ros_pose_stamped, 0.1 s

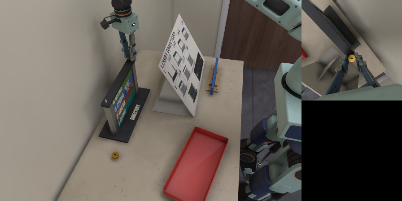R 672 -116 230, 0 0 -100, 91 -42 0, 25. Base. Camera 309 646 812, 24 -65 -72, -96 -29 -7
pose: {position: {x: 0.6724, y: -0.1157, z: 0.2303}, orientation: {x: -0.843, y: -0.538, z: -0.001, w: 0.000}}
gripper: {position: 0.0249}
base: {forward: 0.0000, left: 0.0000, turn_left: 0.000}

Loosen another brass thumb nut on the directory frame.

pose: {position: {x: 0.6715, y: -0.1166, z: 0.2313}, orientation: {x: -0.709, y: -0.706, z: -0.001, w: 0.000}}
gripper: {position: 0.0161}
